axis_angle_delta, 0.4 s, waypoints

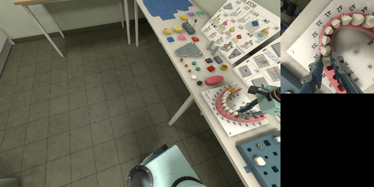R 483 110 71, -1 0 -100, 68 73 0, 21. Base. Camera -48 192 614, 24 43 -87, 87 -49 0

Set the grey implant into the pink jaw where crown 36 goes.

position: 0.0 0.0 0.1; gripper: 3.6
base: 0.0 0.0 0.0
